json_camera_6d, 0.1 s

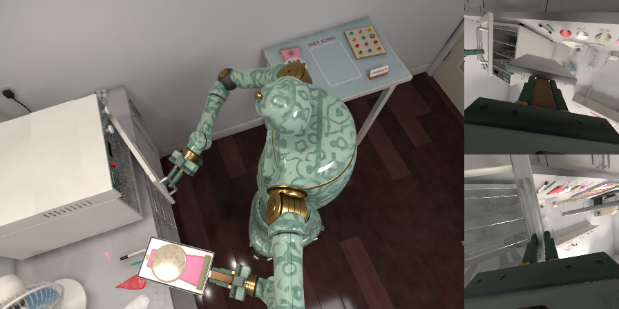R -249 113 1281, -59 81 -4, 78 55 -32, 12. L -63 427 1139, -95 -16 26, -25 89 -39, 28. Base. Camera 1428, -8 -42 -91
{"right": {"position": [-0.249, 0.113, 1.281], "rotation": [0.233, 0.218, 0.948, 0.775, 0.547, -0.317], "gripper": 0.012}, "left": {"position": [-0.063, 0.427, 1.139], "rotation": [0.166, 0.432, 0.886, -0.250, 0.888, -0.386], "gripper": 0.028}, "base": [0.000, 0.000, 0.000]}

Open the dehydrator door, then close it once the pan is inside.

{"right": {"position": [-0.212, 0.074, 1.297], "rotation": [0.217, 0.208, 0.954, 0.822, 0.488, -0.293], "gripper": 0.000}, "left": {"position": [-0.072, 0.407, 1.146], "rotation": [0.138, 0.434, 0.890, -0.342, 0.864, -0.369], "gripper": 0.000}, "base": [0.000, 0.000, 0.000]}
